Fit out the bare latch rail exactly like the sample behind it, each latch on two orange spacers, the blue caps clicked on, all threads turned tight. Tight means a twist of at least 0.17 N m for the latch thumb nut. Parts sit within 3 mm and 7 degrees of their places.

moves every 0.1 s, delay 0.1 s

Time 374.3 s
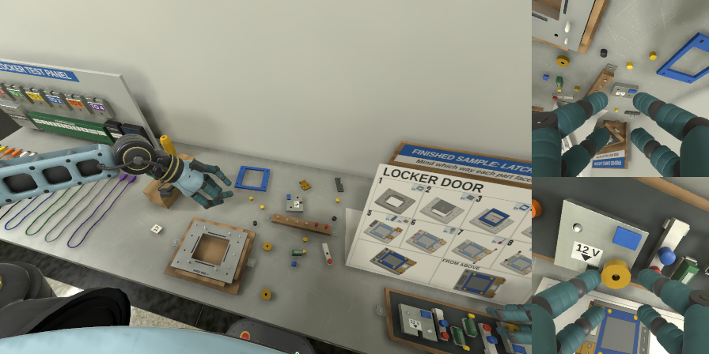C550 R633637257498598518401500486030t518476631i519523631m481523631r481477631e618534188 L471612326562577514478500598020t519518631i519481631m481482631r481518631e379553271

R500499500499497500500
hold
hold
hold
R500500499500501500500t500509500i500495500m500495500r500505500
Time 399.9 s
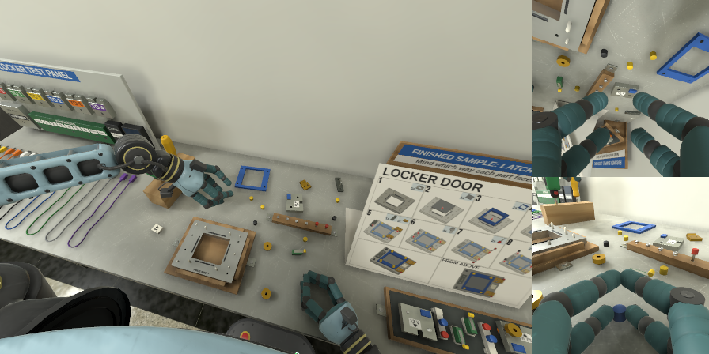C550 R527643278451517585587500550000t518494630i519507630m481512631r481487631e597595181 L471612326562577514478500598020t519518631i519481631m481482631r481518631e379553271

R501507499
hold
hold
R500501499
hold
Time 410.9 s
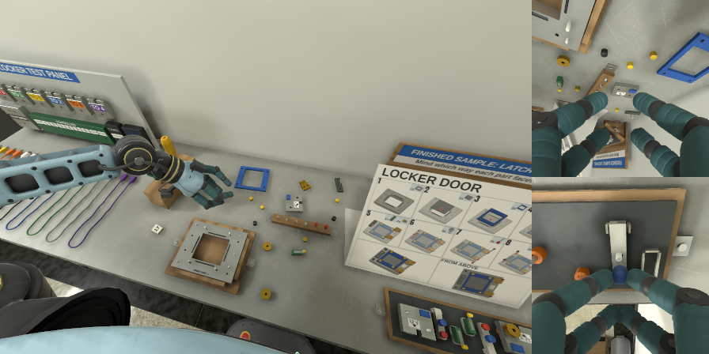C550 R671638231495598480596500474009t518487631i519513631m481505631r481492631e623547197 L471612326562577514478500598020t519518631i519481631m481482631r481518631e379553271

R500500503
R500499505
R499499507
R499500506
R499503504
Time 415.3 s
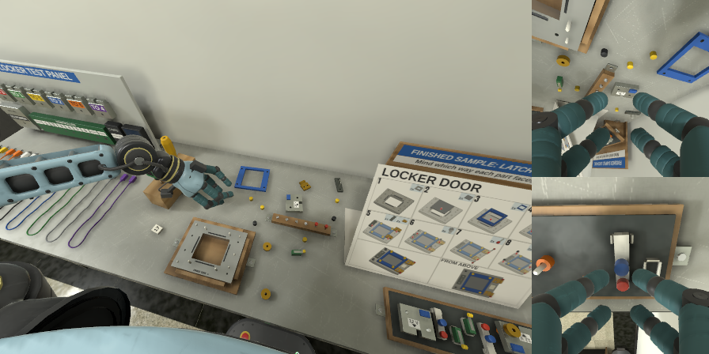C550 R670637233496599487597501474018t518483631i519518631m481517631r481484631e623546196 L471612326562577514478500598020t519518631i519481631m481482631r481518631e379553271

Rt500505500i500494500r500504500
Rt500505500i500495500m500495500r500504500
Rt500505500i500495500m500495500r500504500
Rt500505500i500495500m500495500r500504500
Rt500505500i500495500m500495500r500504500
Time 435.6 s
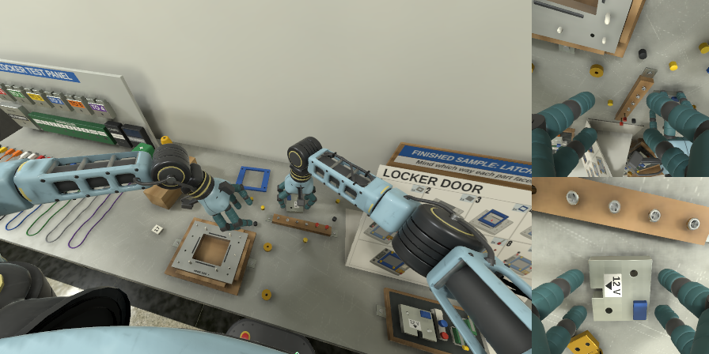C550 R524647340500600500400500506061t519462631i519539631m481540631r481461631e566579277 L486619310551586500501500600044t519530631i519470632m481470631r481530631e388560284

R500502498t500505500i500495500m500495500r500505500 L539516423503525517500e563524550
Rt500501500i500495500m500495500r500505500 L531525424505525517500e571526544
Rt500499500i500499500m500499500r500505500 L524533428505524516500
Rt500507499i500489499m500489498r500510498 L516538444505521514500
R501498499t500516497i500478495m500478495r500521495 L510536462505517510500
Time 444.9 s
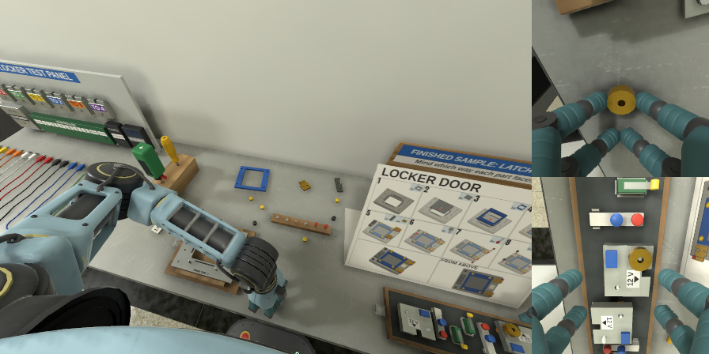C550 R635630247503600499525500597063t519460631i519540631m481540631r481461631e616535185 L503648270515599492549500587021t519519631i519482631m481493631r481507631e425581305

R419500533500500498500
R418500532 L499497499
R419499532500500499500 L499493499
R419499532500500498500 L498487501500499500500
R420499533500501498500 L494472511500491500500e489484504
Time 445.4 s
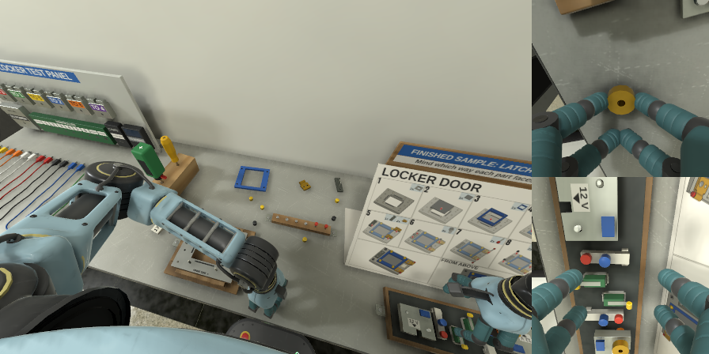C550 R605630260506600498525500597063t519460631i519540631m481540631r481461631e623545197 L503647270515599492549500587019t519518631i519483631m481494630r481506630e425581305

R420499533500501498500e498563577 L487458524500483500500e477475503
R420499533500501498500e486561584 L479456540500476500500e462470498
R419498532500500498500 L470464551500473500500e452470490
R418498532500500497500 L461477558500471500500e446472481
R418498532 L455487559500470500500
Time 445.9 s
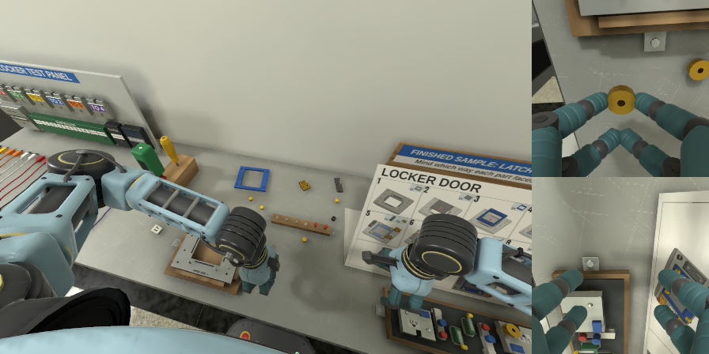C550 R568630275510599497526501597063t519460631i519540631m481540631r481461631e621571228 L497633282517599496528500596019t519518631i519483631m481494630r481506630e414572305

R417498532500499498500e443520583 L449495556500470500500
R418499531500499498500e439497581 L444498552500471500500
R420499531500499498500e435485574 L439499547500471500500
R421500531500500498500e429489561 L435499541501471500500
R421506531e424497546 L431499534501471501500
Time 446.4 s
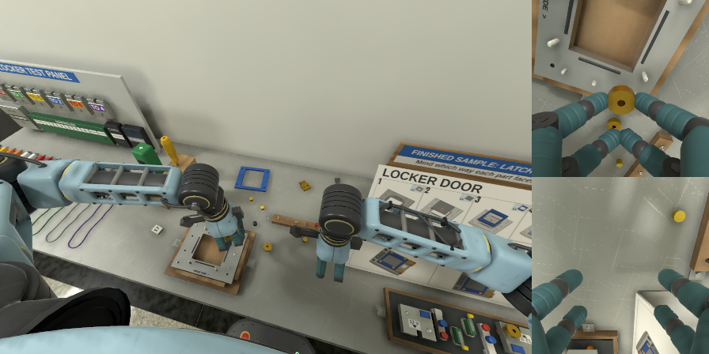C550 R535630289514599496526501597063t519460631i519540631m481540631r481461631e598579263 L476630305518598502485501599019t519518631i519483631m481494630r481506630e393562291

R425513529501500499500 L429499527501471501500
R441521523 L427499520500471501500
R460526515501500500500 L427500514500471500500
R479521507 L437499508500475501500
R492512503 L451499504501481501500
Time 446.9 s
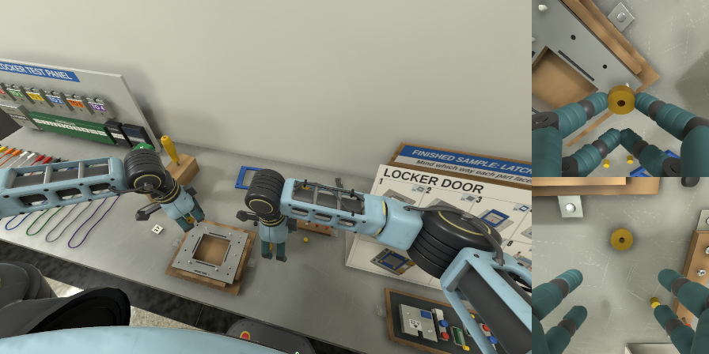C550 R508635301518598495526500597063t519460631i519540631m481540631r481461631e570579277 L447630317515598509445501584019t519518631i519483631m481494630r481506630e380553269

L471499501500488501500
L487499500
hold
hold
hold
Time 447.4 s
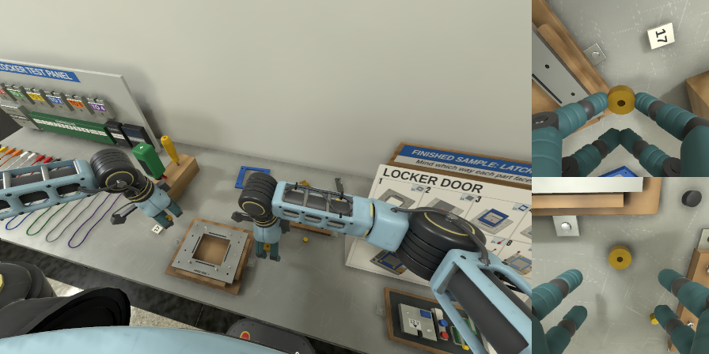C550 R505639302517598495526500597063t519460631i519540631m481540631r481461631e567580277 L433629319513598512431501573019t519518631i519483631m481494630r481506630e377549261

hold
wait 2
R502500498 L502499498
hold
R502500498 L502499498
hold
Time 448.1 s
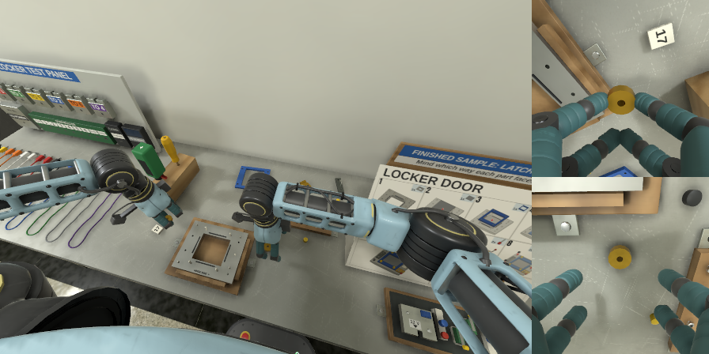C550 R506639302517599496526500597063t519460631i519540631m481540631r481461631e568580277 L434629319513599512431500573019t519518631i519483631m481494630r481506630e377549260

hold
L501499499
hold
R501501499t500510500i500490500m500490500r500510500
R500504499t500513500i500488500m500488500r500512500
R500508499i500488500m500489500r500511500
R500511499500499500500t500503500i500495499m500495499r500505499
R500513499t500501501i500498500m500498500r500502500
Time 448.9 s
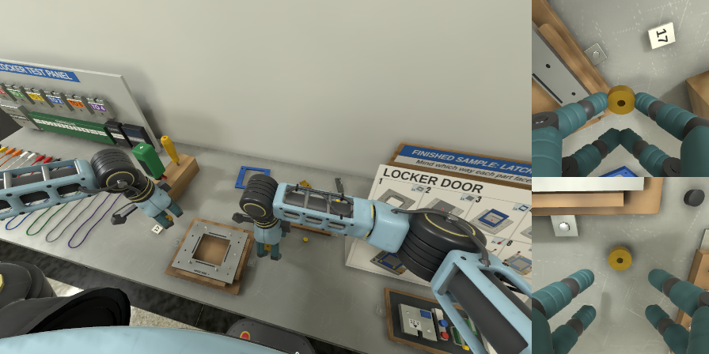C550 R506640302517599496526500597042t519471631i519530631m481530631r481470631e568581277 L434629319513599512431500573019t519518631i519483631m481494630r481506630e377549261

R500513499t500502500i500497500m500496500r500503500
R500513498t500502500i500498500m500499500r500501500
R501511499t500503499i500495499m500496499r500505499
R501509499t499500500i500499500m500501500r500500501
R501507499i500501500m500501500r500499500
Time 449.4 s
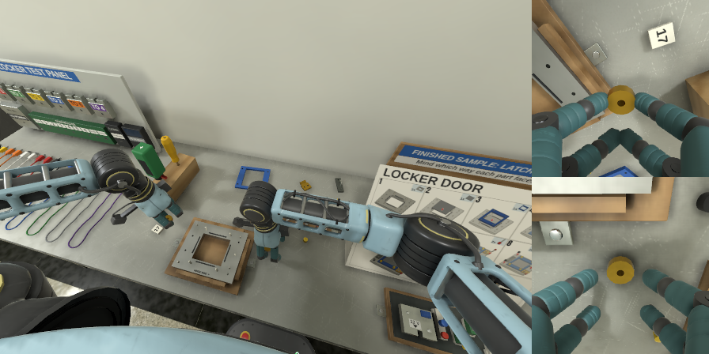C550 R505646302517598495525500597035t519474631i519526631m481526631r481474631e567583276 L434629319513598512431500573019t519518631i519483631m481494630r481506630e377549261

hold
Rr500499500
hold
hold
Rt501505500i500496500m500496500r500505500
hold
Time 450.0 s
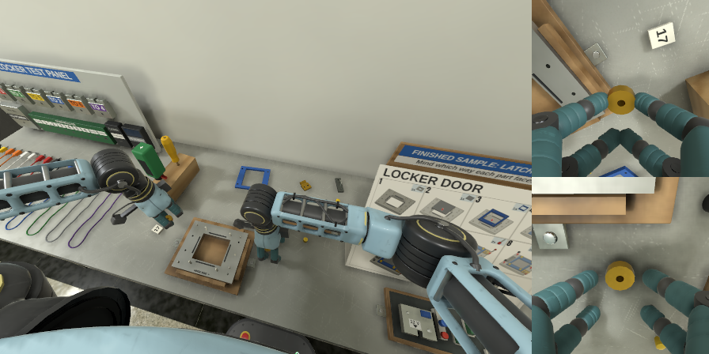C550 R506647302517599496525500597036t518474631i519527631m481526631r481473631e567583275 L434629319513598512431500573019t519518631i519483631m481494630r481506630e377549261

Rm500496500r500505500
Rt500504500i500496500m500496500r500505500
Rt500504500i500496500m500496500r500505500
Rt500504500m500496500r500505500
Rt500504500i500496500m500496500r500505500
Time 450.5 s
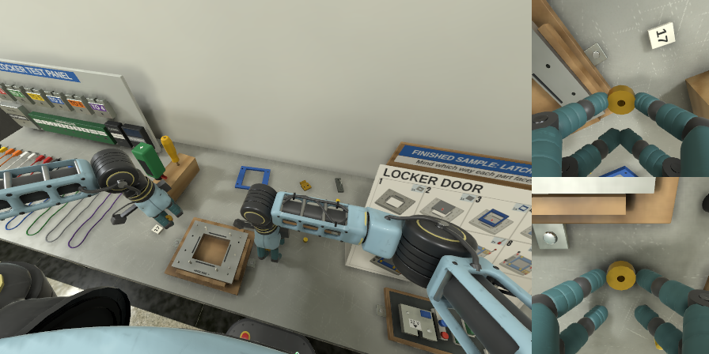C550 R506647302517599496525500597023t519481631i519521631m481520631r481481631e567583275 L434629319513598512431500573019t519518631i519483631m481494630r481506630e377549261

Rt500499500i500501500m500496500r500505500
Rt500499500m500496500r500505500
Ri500501500m500496500r500505500
Rm500496500r500505500
Rm500496500r500505500
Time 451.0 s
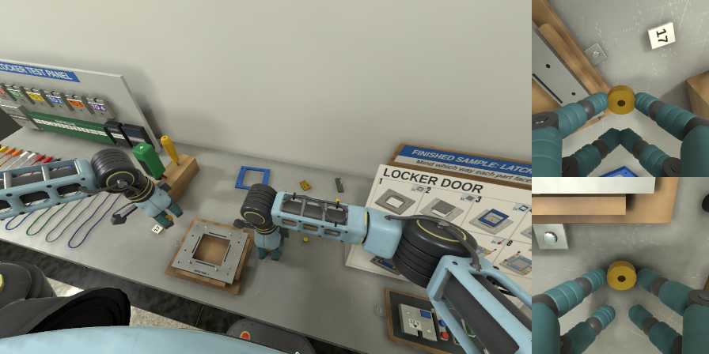C550 R506647302517599496525500597024t519481631i519521631m481515631r481488631e567583275 L434629319513599512431500573019t519518631i519483631m481494630r481506630e377549261

Rm500496500r500505500
Rm500496500r500505500
Rm500496500r500504500
Rm500496500
Rm500496500
Rm500496500
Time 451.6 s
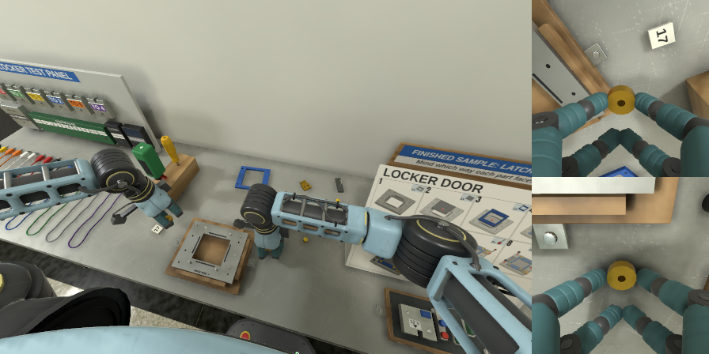C550 R506647302517599496525500597024t519481631i519521631m481509631r481494631e567583275 L434629319513598512431500573019t519518631i519483631m481494630r481506630e377549261

Rt500502500i500498500m500498499r500503499
Rt500505498i500493498m500493496r500508496
Rt500505500i500496500m500496500r500502500
Rt500501500i500498500m500497499r500503499
Rt500504499i500493498m500492497r500508496
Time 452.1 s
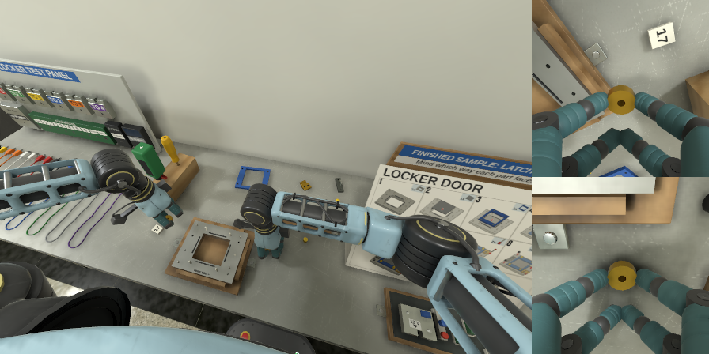C550 R506647302517599496525500597020t519483631i519520631m481507631r481494632e567583275 L434629319513599512431500573019t519518631i519483631m481494630r481506630e377549261

Rt500507497i500488496m500488494r500513493
R500498499
R500492499r500513494
R504480498500497500500 L501499499
R514461495500490500500i500488496e518482506
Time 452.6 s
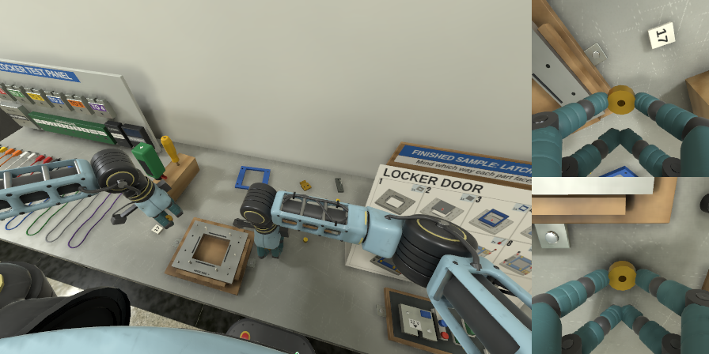C550 R505646302517599496525500597019t519484630i519519631m481507631r481495631e567583275 L434629319513599512431500573019t519518631i519483631m481494630r481506630e377549261

R528448491500483500500e533475505
R544447486500477500500e548469500
R558454482500475499500e560463493
R569465479500474499500e567465482
R574475478499474499500e570471470
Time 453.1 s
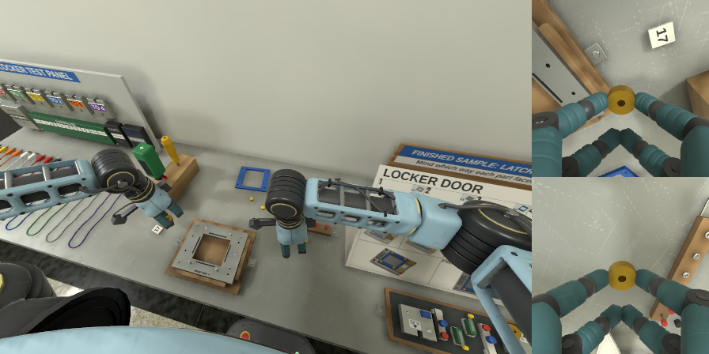C550 R518629298517599500502499600019t519484630i519519631m481507631r481495631e582573276 L434630319513598512431500573019t519518631i519483631m481494630r481506630e377549261

R577485477499474499500e570478457
R577492476499475499500e567481446
R578497476499475499500e563481435
R578499476499475499500e556484424
R578499476499474499500e549483414
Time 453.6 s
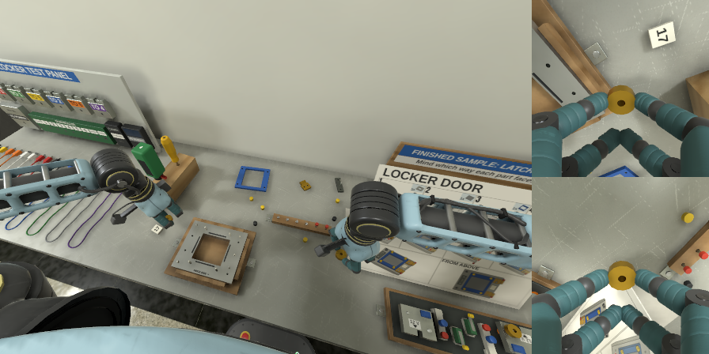C550 R552622289515599508462499592018t519484630i519519631m481507631r481495631e611563257 L433629319513598512431500573019t519518631i519483631m481494630r481506630e376549261

R579500475499474499500
R579500476499474499500
R578501476500474499500
R577505477500474499500
R570511479500476499500
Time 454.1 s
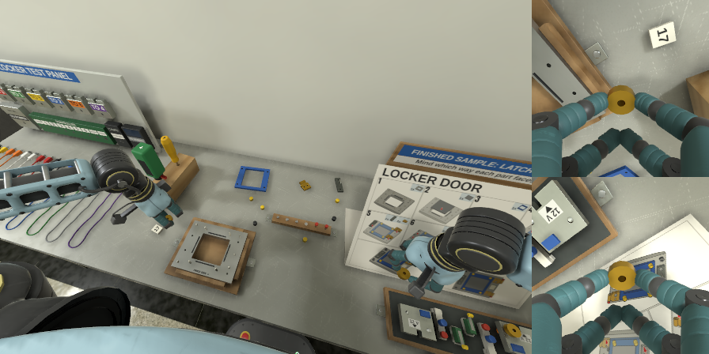C550 R584622280511599512430499572018t519484630i519519631m481507631r481495631e626555219 L433629319513598512431500573019t519518631i519483631m481494630r481506630e376549261

R554519483500480499500
R535521488500485499500 L500500500
R518516494
R507508497500496499500
hold
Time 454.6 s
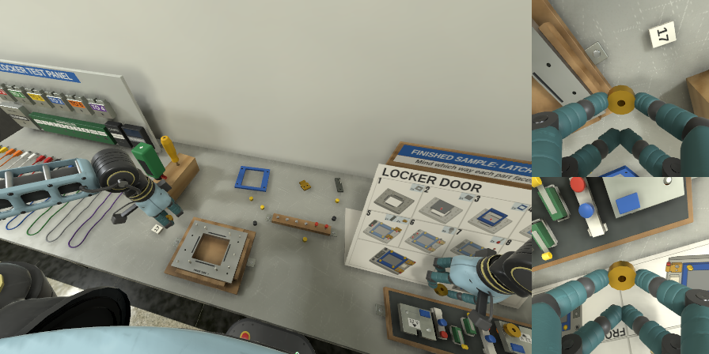C550 R602629274509599515415500553018t519484630i519519631m481507631r481495631e624551199 L433629319513599512431500573019t519518631i519483631m481494630r481506630e376549261

L500500499501501500500
hold
R500499499
L499499499
B499497494
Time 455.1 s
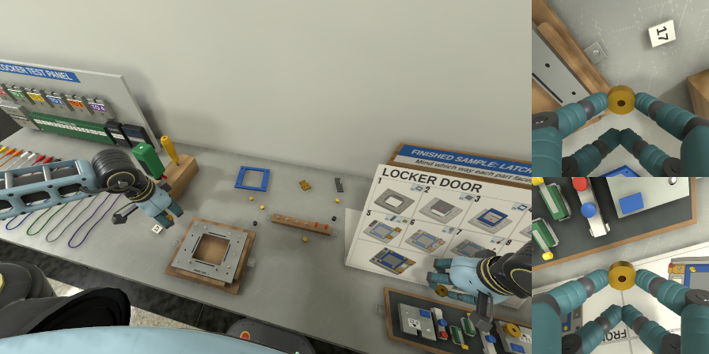C550 R603630274509599515415500553018t519484630i519519631m481507631r481495631e624551199 L434630319513598512432500573019t519518631i519483631m481494630r481506630e376549261

B497491482
B494484467
B492477453
B490472442
B488468434
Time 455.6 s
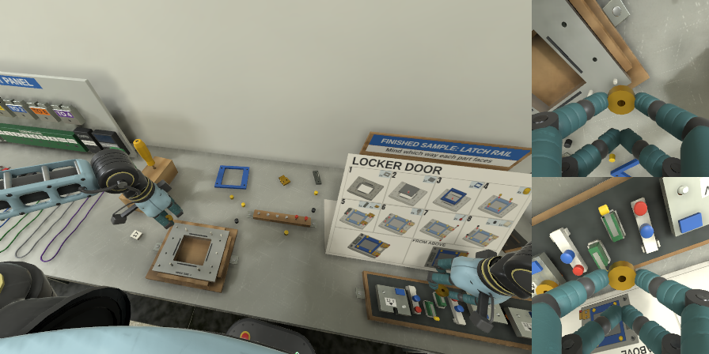C550 R603629274510598514415500553018t519484630i519519631m481507631r481495631e625551198 L434630319513598512432500573019t519518631i519483631m481494630r481506630e377549260

B487466429
B486466428
Lt500494498i500512495 B487467431
B488470437
L499500499 B490474445
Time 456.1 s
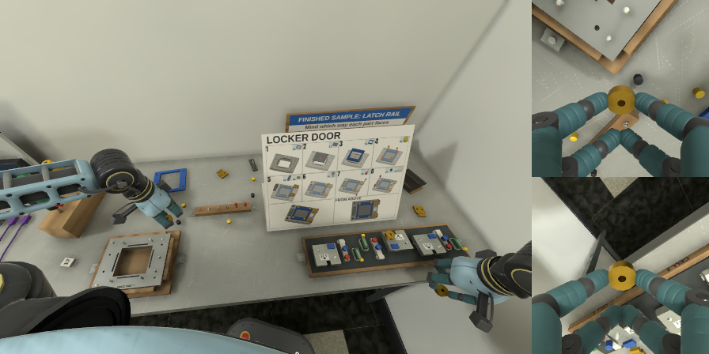C550 R602630274509598515415500553018t519484630i519519631m481507631r481495631e622551203 L433629319513598512432500573018t519518631i519483631m481494630r481506630e373549259

B492479457
B495486471
B498493486
hold
hold
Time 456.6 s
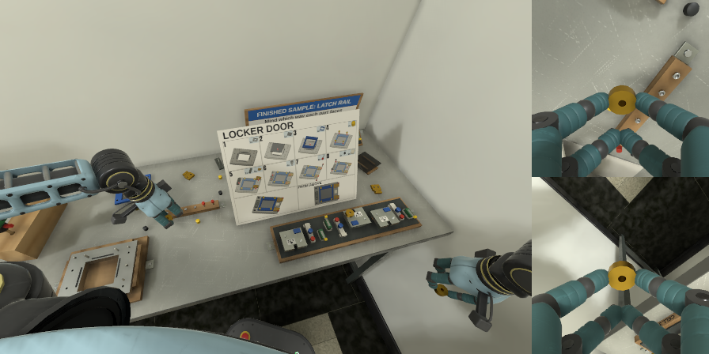C550 R602630275509598515415500553018t519484630i519519631m481507631r481495631e623551200 L433629320512598512432499573018t519519631i519484630m481494630r481506630e375549262

hold
hold
hold
R500500512 L515499497
R499499529 L531499496
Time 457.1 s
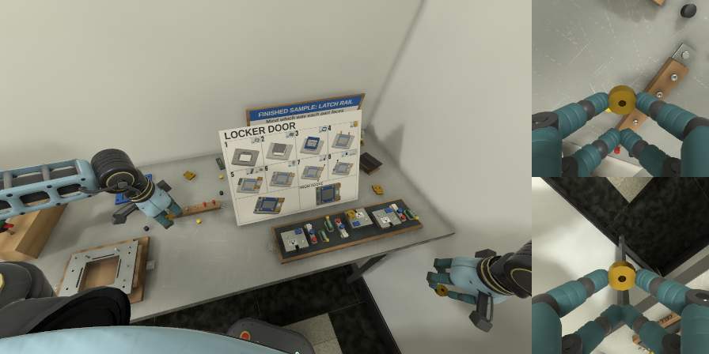C550 R603630275509599515415500553018t519484630i519519631m481507631r481495631e624551199 L434629319513598512432500573018t519519631i519484630m481494630r481506630e376549261

R499499551 L553500494
R499500565 L569500493
R498500574 L579500491
R498499577 L583499490
R497499577e487511570 L584499489e551529565
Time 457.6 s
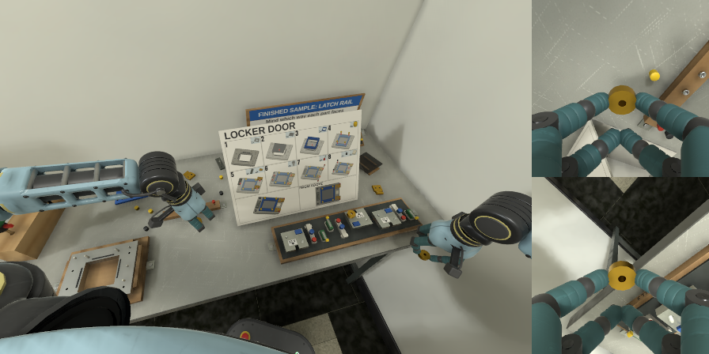C550 R603630298509599514415500553018t519484630i519519631m481507631r481495631e626556218 L458630317512599512432499573018t519519631i519484630m481494630r481506630e382556277

R497501573 L583499488e560525562
R497507560 L583499488e568523556
R498512544502501499500 L583498489
R499511524 L583498488
R500506510 L583498488
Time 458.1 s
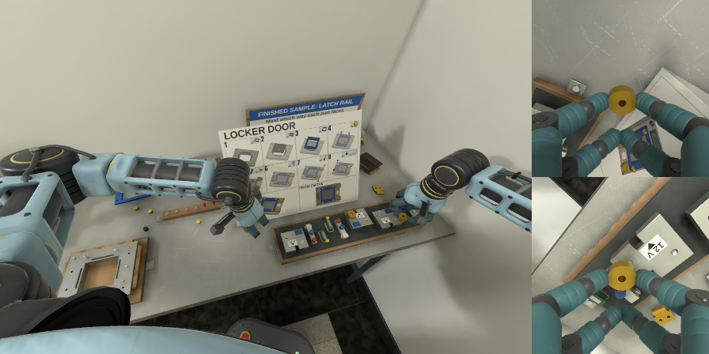C550 R602633323509599514415500553018t519484630i519519631m481507631r481495631e619561243 L493629312512599512432499573018t519519631i519484630m481494630r481506630e407568301

R500502502501500500500 L583500488
L580502489
L566508491e567508504
L548514493
L526513496500501499500
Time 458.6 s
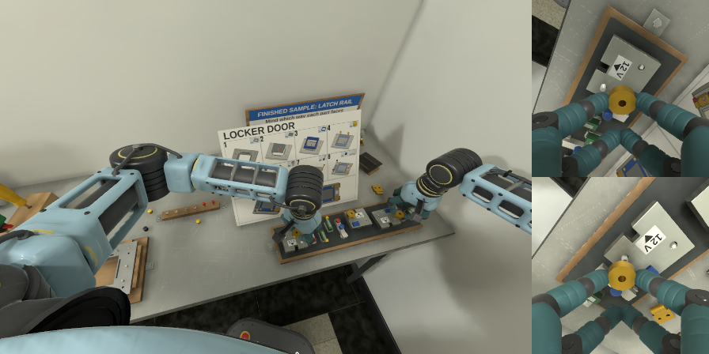C550 R601634325509599515415500553018t519484630i519519631m481507631r481495631e617562246 L525631308512599512432499573018t519519631i519484630m481494630r481506630e441574310

hold
hold
L499500500500500499500
L499500500
hold
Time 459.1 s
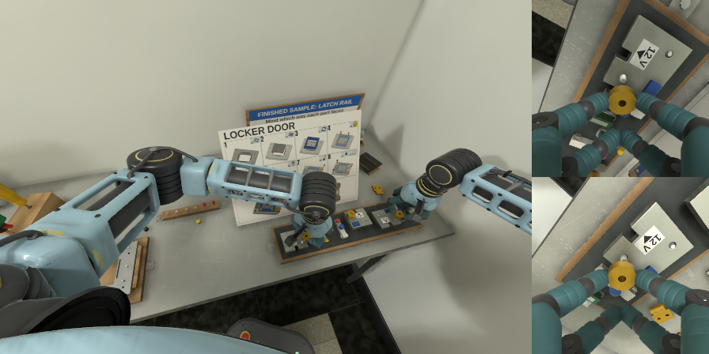C550 R601634325509598515415500553018t519484630i519519631m481507631r481495631e618562246 L530634308512598512432500574018t519519631i519484630m481494630r481506630e448575309

hold
Lt500493498i500510497
R497498499 L497500500
R497498500 L496500500
hold
